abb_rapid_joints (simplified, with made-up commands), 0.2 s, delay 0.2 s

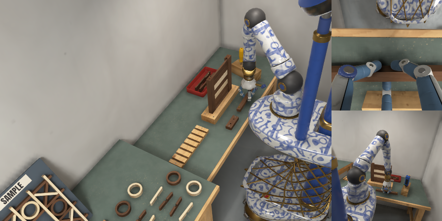R joints 23 40 -9 134 42 8 -131, 331 -165 31, 0 0 -100, 50 87 0, 26, tips 0 -20 146, 16 8 146, -22 13 147. Torso joints 536. Base. Camera -239 1208 1395, 49 -53 -69, -82 -55 -15
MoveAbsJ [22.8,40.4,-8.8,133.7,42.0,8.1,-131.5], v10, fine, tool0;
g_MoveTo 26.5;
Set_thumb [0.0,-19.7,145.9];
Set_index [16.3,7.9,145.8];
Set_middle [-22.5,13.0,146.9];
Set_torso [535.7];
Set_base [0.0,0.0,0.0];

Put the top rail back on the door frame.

MoveAbsJ [8.0,29.7,-25.5,135.8,36.3,20.6,-125.2], v400, fine, tool0;
g_MoveTo 12.1;
Set_thumb [0.0,-17.3,144.9];
Set_index [13.1,7.4,143.8];
Set_middle [-15.8,9.1,143.9];
Set_base [0.1,0.1,0.0];
